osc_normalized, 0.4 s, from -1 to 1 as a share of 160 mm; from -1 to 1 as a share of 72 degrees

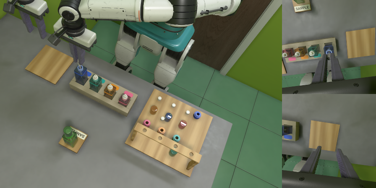R 433 -324 188, 0 0 -100, 6 -100 0, 47. L 448 -122 187, 0 0 -100, 6 -100 0, 11. Base. Camera 869 256 1008, -46 -13 -88, -49 86 13

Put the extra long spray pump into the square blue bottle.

[0.000, 0.000, 0.000, 0.000, 0.000, 0.000, 0.27, -0.003, -0.002, -0.195, 0.000, 0.000, 0.000, 0.88, 0.000, 0.000, 0.000]
